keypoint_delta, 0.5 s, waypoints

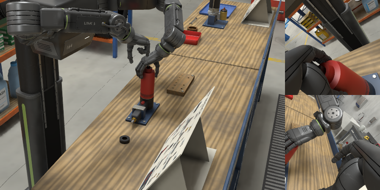R 11 595 1344, 11 98 14, 82 -17 54, 38, tips 12 5 105, 13 73 106, 6 36 62, -8 34 55, -18 33 50. L 52 755 1523, 0 100 0, 100 0 1, 53, tips 14 -7 104, 17 -73 105, 3 -73 105, -10 -66 102, -23 -68 92. Base. Camera 920, 2 49 87, 100 -4 0

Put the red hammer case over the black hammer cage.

R500500500496501497503499502t500500500i500500500m500500500r500500499l500500499 L501500499462500454537500546t499477496i500515499m501508499r500502500l500499500 B500500500
